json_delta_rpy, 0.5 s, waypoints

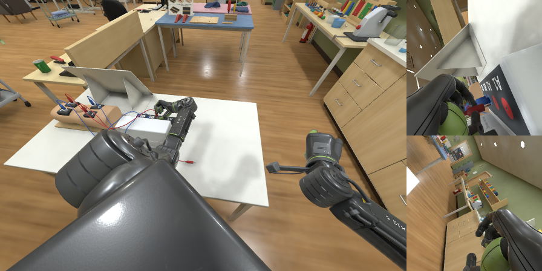R 509 -24 251, 60 -17 -78, 75 46 48, 18, tips 17 24 107, 17 70 107, 6 44 74, -10 41 65, -21 39 60. L 285 642 94, -86 29 -43, -32 -95 0, 2, tips 18 -34 107, 19 -56 109, 7 -45 63, -10 -43 56, -22 -41 51. Base. Head 45 52. Camera 76 55 651, 43 44 -79, 71 -71 0

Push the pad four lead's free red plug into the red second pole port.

{"right": {"position": {"x": 0.1, "y": 0.2, "z": 0.0}, "thumb": {"thumb_x": 0.2, "thumb_y": -0.4, "thumb_z": 0.2}, "index": {"index_x": -0.3, "index_y": -0.2, "index_z": -0.1}, "middle": {"middle_x": 0.0, "middle_y": 0.0, "middle_z": -0.6}, "ring": {"ring_x": 0.0, "ring_y": 0.0, "ring_z": 0.1}, "little": {"little_x": -0.5, "little_y": 0.0, "little_z": 0.1}}, "left": {"position": {"x": 0.5, "y": 0.7, "z": -8.9}, "grip": 0.01, "thumb": {"thumb_x": 2.1, "thumb_y": -17.9, "thumb_z": -10.1}, "index": {"index_x": 3.9, "index_y": 17.8, "index_z": -12.1}, "middle": {"middle_x": 0.0, "middle_y": 0.2, "middle_z": 0.5}, "ring": {"ring_x": -0.1, "ring_y": -0.3, "ring_z": -0.3}, "little": {"little_x": 0.7, "little_y": 0.9, "little_z": 0.8}}, "base": {"forward": 0.0, "left": -0.1, "turn_left": 0.0}, "head": {"pan": -0.1, "tilt": 0.0}}
